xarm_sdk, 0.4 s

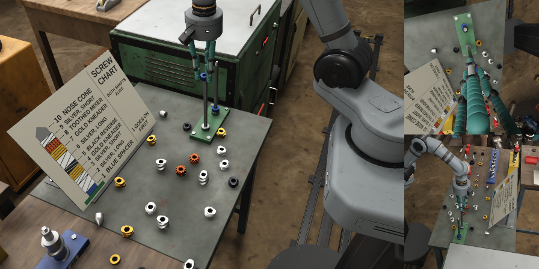R 533 -210 246, -1 0 -100, -90 -44 1, 27. Base. Camera 265 612 841, 23 -67 -70, -95 -32 -1
arm.set_servo_cartesian([533.4, -209.7, 245.6, 179.6, 0.4, -63.9])
arm.set_gripper_position(178)
base.move(0.0, 0.0, 0.0)

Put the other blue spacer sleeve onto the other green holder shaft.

arm.set_servo_cartesian([533.5, -210.4, 236.0, 179.6, 0.3, -63.9])
arm.set_gripper_position(164)
